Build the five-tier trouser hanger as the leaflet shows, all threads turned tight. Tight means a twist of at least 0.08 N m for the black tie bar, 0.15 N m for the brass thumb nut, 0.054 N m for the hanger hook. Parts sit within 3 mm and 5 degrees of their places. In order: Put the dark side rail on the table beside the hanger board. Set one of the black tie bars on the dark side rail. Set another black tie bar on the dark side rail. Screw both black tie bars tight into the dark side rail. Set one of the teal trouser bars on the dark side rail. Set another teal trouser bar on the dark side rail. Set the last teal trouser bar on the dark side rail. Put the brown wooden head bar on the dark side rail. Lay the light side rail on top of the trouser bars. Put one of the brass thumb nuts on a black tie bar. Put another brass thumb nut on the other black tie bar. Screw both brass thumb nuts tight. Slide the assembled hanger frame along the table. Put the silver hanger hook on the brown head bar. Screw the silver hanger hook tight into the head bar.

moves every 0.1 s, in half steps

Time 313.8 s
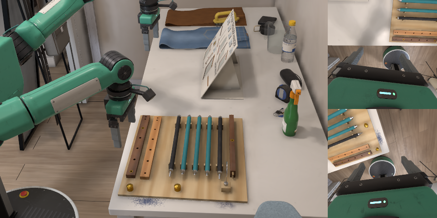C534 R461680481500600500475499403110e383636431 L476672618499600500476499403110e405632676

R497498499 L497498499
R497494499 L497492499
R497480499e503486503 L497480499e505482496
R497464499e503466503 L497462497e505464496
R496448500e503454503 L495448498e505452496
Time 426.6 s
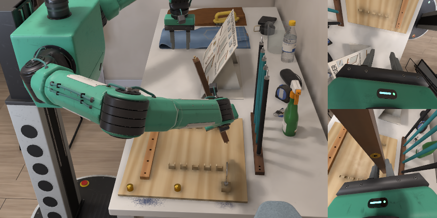C534 R535709531507569572595474515018e468629436 L504675609500600500400500510046e485625700

R540496465513538540500
R556500461511532534500
R580504456507522523500
R596508454502510510500
R598518460501504502500
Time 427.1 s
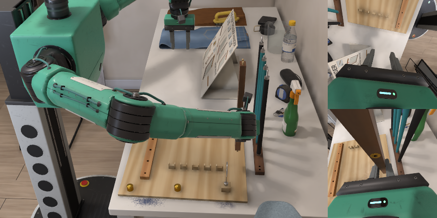C534 R552710520508565576600500490018e473634439 L504675609500600500400500510046e485625700

R588532468
R569544478
R551548487
R532544494
R521534498
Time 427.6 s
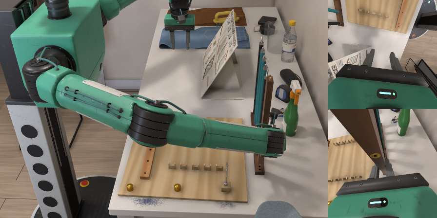C534 R570721515508564576599500489018e483647450 L504675609500600500400500510046e485625700

R509518501
hold
hold
R497496499
hold
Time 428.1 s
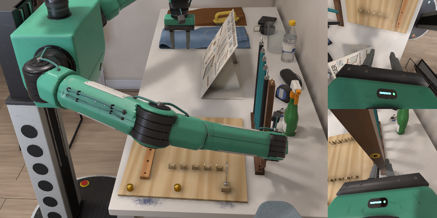C534 R571724515508564576599500489018e484649452 L504675609500600500400500510046e485625700

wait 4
R496496501
hold
R498496501
hold
R498498501
hold
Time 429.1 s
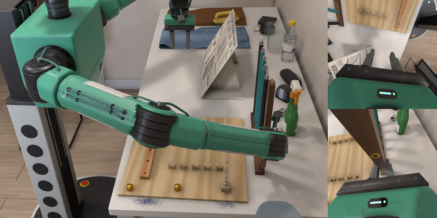C534 R571724515508564576599500489018e484649452 L504675609500600500400500510046e485625700

R494500502
R493502503
R491504504
R491506504
R493506503
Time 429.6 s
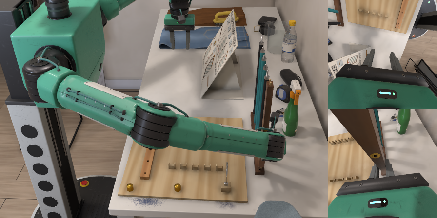C534 R570725516508564576599500489018e483650451 L504675609500600500400500510046e485625700

R494506502
R496506501
R496508500
R496508500
R497510499
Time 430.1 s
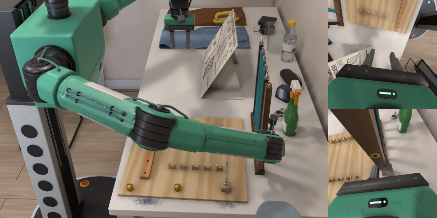C534 R569727516508564576599500489018e483651451 L504675609500600500400500510046e485625700

R498510501
R498508501
R498506501500500500500
R498508501e507504512
hold
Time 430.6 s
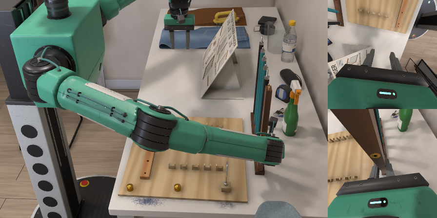C534 R569729516508564576599500489018e484652452 L504675609500600500400500510046e485625700

R498498501
hold
hold
R497498499
hold
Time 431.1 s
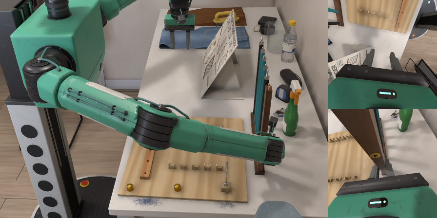C534 R569729516508565576599500489018e484651452 L504675609500600500400500510046e485625700

hold
R498500501500500500513
hold
hold
R497496499
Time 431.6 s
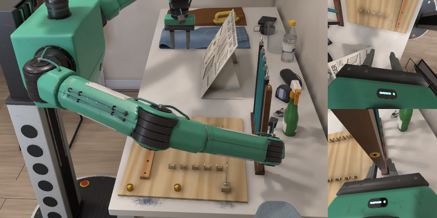C534 R569729516508564576599500489031e484651452 L504675609500600500400500510046e485625700

R496492495 L495500498
R496484484 L489510487
R493470471498500501500 L481522473
R486452458494500500500 L473534459
R477436457484500502500 L466546445
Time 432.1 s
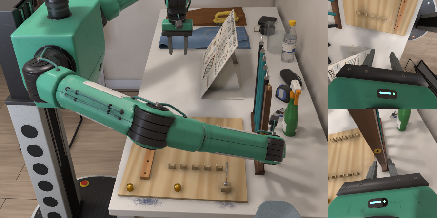C534 R568724510508566575599500489031e481647448 L501679604500600500400500510046e489626696

R463426471469500503500e479412478 L457556433
R449418485455498505500e474400482 L452564426
R434412491448494503500e469398486 L449566423
R422416481448486499505e462408485 L448568421
R406438463458470491500e446448461 L448568421
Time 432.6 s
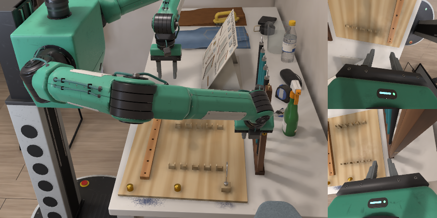C534 R554703505505589546600498494036e472621442 L490696585500600501400500510046e503630675

R395460446466454485500e431476443 L450568421
R390474438475446484500e422488438 L452568420498500501500
R388476438477444485500e420504437 L454570426498500501497
R389476440476442488500e419510441 L463570437
R390474442477442490500e418504450 L470574445
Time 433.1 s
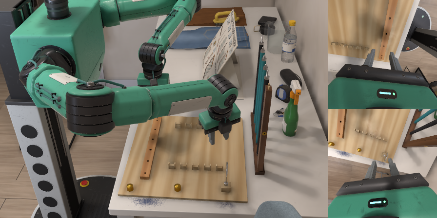C534 R527695489503597524591488540036e451619425 L478715565500600500400500510043e513641648

R390474442477442492500 L477576453
R392476443478444493500e414524454 L483574462
R398478447480448497500e417536457 L488572468
R411482453480454499500 L494564474
R427484462483460500500 L498550484
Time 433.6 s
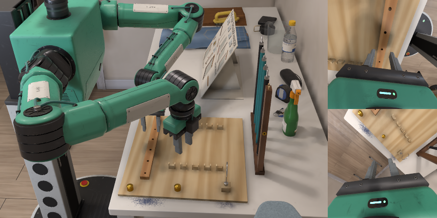C534 R501690475501600507562494578036e428624414 L475734555500600500400500510043e514655634

R444486472487468501500 L499532492
R459488482492478501500 L497514497
R472492487494486502500 L498502501
hold
hold
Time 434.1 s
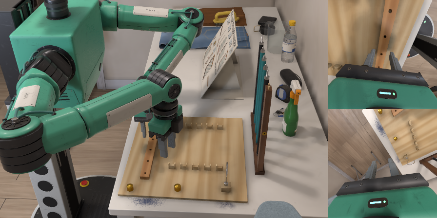C534 R491687469500600500547500588036e419628411 L474739553500600500400500510043e514658633

R499498503
hold
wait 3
L499500503
R497498503 L500500504
hold
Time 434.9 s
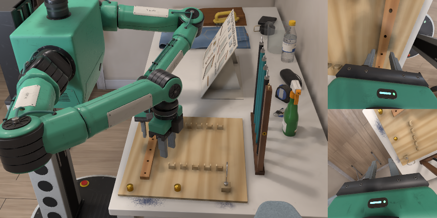C534 R491687470500600500547500588036e419628411 L475739554500600500400500510043e514658633

hold
R499498503
hold
L499508503
L497522503e499510496
L497532503e499514496
L498532501
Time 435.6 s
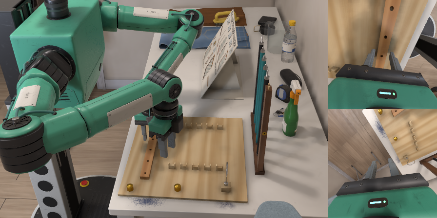C534 R491688470500600500547500588036e419628411 L475744554500600500400500510043e514660632

L498530501
L499526503
L499518503
hold
hold
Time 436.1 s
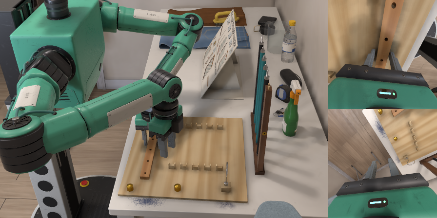C534 R492687470500600500547500588036e419628411 L475749554500600500400500510043e513664632

L496498501498500501460
L498498501500500500460
L499498503500500500460
L499498503500500500490
L499498503500500500490
L498498501500500500490
hold
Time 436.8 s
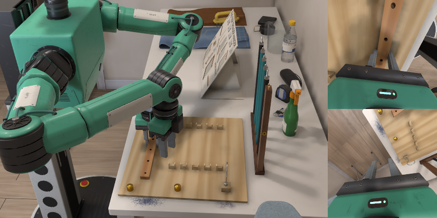C534 R491687470500600500547500588036e419628411 L475749554500600500400500510031e513664632

hold
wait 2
L499482503
L499462503
L506440504500492500500
L513426506500482500500
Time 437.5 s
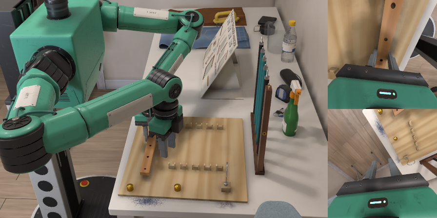C534 R492688470500600500547500588036e419628411 L475742554500600500400500508031e513660633

L524426508500468500500
L532434511500456500500e502460527
L539432513500446500500
L546426512500438500500
L547422512500434500500
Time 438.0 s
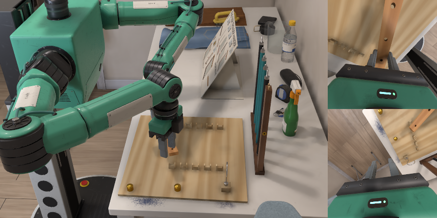C534 R492688470500600500547500588036e419628411 L484723556500600500406500466031e514649642

L547422512500434500500
L549424509500432500500
L547426510500432500500e495458526
L547426510500432500500e494454517
L546428508500432500500e494458517
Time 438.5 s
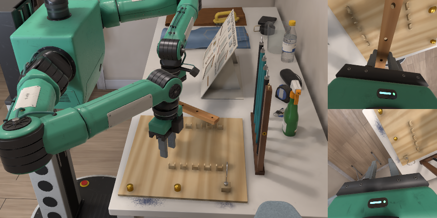C534 R492688470500600500547500588036e419628411 L497704559500600500443500418031e513639649

L543430507500432500500e494462513
L543434507500432500500e494464511
L545432506500432500500e493462509
L543436505500432500500e493466505
L540438504499432498500e493464503
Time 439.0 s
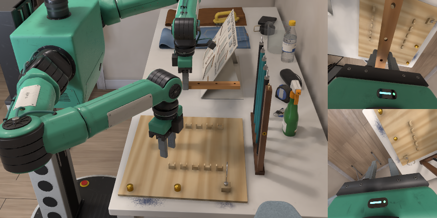C534 R491688470500600500547500588036e419628411 L509686560499600500502500400031e511629652

L540440504499432498500e493464498
L539442502500434500500e493466498
L539442502500434500500e493468494
L539444500500432500500e493466492
L537448501500432500500e492466490
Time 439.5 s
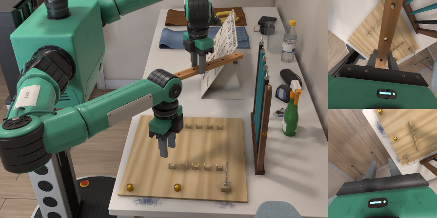C534 R492688470500600500547500588036e419628411 L520671560499600500561501420031e509619651

L536450499499432498500
L534450500499434498500
L533452498500436500500
L535460497500440500500
L552468495500450500500
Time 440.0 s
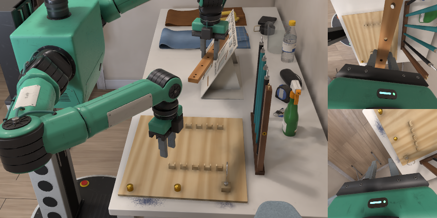C534 R491687470500600500547500588036e419628411 L530659559499600500595501468031e507611648

L572472493499460498500e501488465
L591482492499476498500e504496455
L597490490499488498500e508506448
L593496492
L583498493
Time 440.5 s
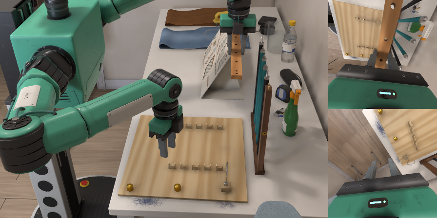C534 R492688470500600500547500588036e419628411 L552655556499600500599501489031e508611637

L563500497
L542500499
L520498501
hold
L499496503
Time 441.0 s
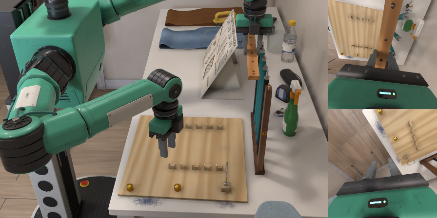C534 R492688470500600500547500588036e419628411 L563656555500600500599500488031e509613631

hold
hold
hold
L511500500502500499500
L527500498
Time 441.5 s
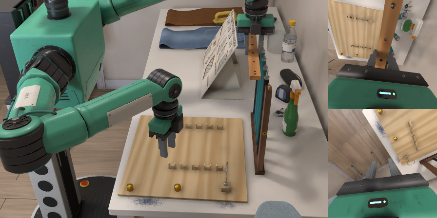C534 R491687470500600500547500588036e419628411 L564656555500600501599500488031e509614630

L541502495502498499500
L545502493502498499500
L536506494
L527506498502500499500
L513504501
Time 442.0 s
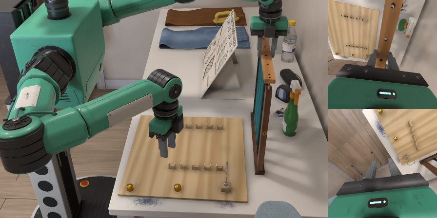C534 R492688470500600500547500588036e419628411 L574657553499600502599501489031e509617618

hold
hold
hold
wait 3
L495496504
hold
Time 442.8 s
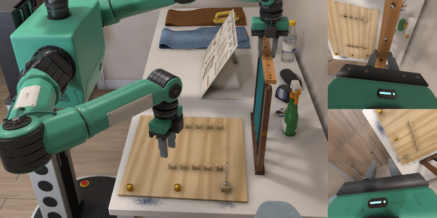C534 R492688470500600500547500588036e419628411 L574658553500600502599500489031e509617617

hold
hold
L497500503
L497504503
L499508503
L499510503e499502492
